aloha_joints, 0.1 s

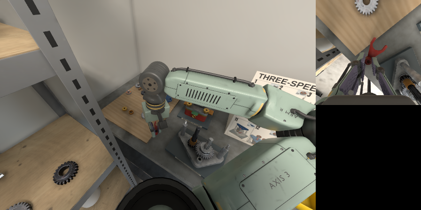R joints 69 106 -66 138 118 -93 52, 515 27 81, 0 0 -100, 36 -93 0, 16. Torso joints 618. Base. Head 3 44. Camera 238 4 492, 72 4 -69, 5 -100 0
[1.200, 1.852, -1.158, 2.401, 2.060, -1.623, 0.904, 0.13, 0.618, 0.000, 0.000, 0.000, 0.054, 0.766]

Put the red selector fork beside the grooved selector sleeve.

[1.200, 1.845, -1.174, 2.407, 2.047, -1.615, 0.916, 0.07, 0.618, 0.000, 0.000, 0.000, 0.054, 0.766]
